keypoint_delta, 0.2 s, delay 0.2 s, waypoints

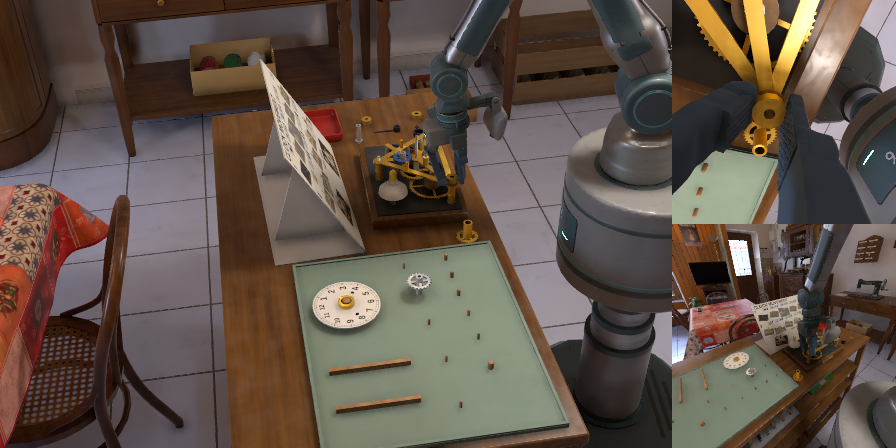R 209 1142 1629, 10 99 1, 98 -11 18, 23. Base. Camera 1242, -3 61 79, 100 5 0

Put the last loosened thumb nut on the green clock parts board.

R501500498520498509458502526 B500501500
